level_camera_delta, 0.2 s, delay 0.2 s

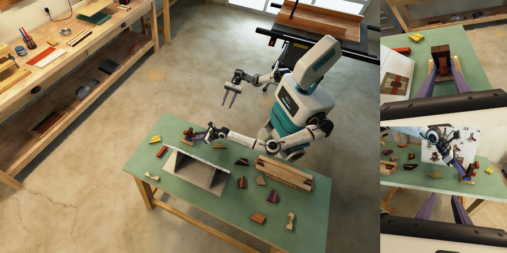R 309 1192 1107, -35 59 -73, -90 0 43, 46. L 75 1294 891, -68 65 33, 44 0 90, 45. Base. Camera 1349, 2 80 60, 100 -3 0

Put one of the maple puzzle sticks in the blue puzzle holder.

L512489492499500500501 B500500500
